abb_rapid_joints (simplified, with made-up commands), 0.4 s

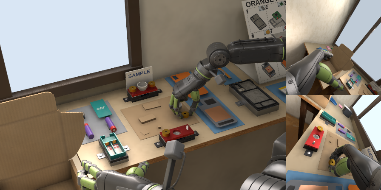R joints 89 38 -91 88 93 -52 -7, 553 -95 16, -1 0 -100, 57 82 -1, 17, tips 15 31 124, 24 63 125, 7 64 125, -10 40 61, -21 40 55. L joints -18 53 94 142 89 -90 87, 275 405 289, 76 -53 -38, -60 -79 -9, 96, tips 15 12 123, 21 -106 124, 4 -106 125, -13 -107 122, -28 -104 102. Torso joints 273. Base. Camera -271 795 900, 63 -54 -56, -67 -74 -4
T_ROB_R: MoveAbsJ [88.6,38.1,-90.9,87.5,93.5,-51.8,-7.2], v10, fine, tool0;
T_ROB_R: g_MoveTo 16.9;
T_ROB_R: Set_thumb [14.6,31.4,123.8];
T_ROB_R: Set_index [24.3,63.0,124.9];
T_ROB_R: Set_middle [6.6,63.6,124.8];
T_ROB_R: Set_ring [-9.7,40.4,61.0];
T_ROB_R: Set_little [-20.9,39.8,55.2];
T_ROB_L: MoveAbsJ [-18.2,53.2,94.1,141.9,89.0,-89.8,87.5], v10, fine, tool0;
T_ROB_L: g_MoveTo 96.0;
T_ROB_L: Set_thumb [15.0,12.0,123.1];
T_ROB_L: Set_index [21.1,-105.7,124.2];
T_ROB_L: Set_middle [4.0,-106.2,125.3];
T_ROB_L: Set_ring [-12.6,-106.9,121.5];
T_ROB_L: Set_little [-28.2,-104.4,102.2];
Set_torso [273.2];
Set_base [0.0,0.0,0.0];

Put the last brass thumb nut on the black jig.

T_ROB_R: MoveAbsJ [88.8,38.0,-90.7,87.7,93.7,-52.2,-7.3], v10, fine, tool0;
T_ROB_R: g_MoveTo 2.3;
T_ROB_R: Set_thumb [16.1,46.2,119.1];
T_ROB_R: Set_index [22.8,55.5,122.4];
T_ROB_R: Set_middle [6.2,56.6,122.1];
T_ROB_R: Set_ring [-9.7,40.9,57.5];
T_ROB_R: Set_little [-20.8,39.8,52.8];
Set_base [0.0,-0.1,0.0];
